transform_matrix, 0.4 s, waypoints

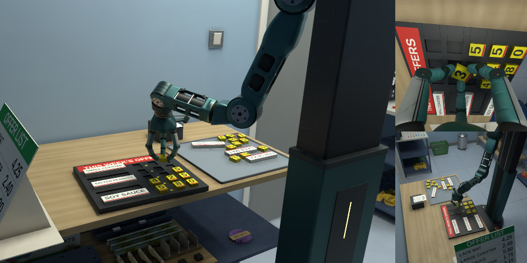R 445 177 855, -2 0 -100, -87 49 2, 29, tips 0 -22 151, 20 11 152, -20 12 151. Base. Camera -674 781 1377, 79 -52 -32, -54 -84 5
matrix: -0.487 -0.873 -0.024 0.445 -0.873 0.487 0.004 0.177 0.009 0.023 -1.000 0.855; gripper: 0.029; thumb: 0.000 -0.022 0.151; index: 0.020 0.011 0.152; middle: -0.020 0.012 0.151
base: 0.000 0.000 0.000

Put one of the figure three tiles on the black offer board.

matrix: -0.116 -0.993 -0.008 0.420 -0.993 0.116 0.002 0.236 -0.001 0.009 -1.000 0.841; gripper: 0.014; thumb: 0.000 -0.014 0.148; index: 0.008 0.004 0.146; middle: -0.008 0.004 0.146
base: 0.000 0.000 0.001
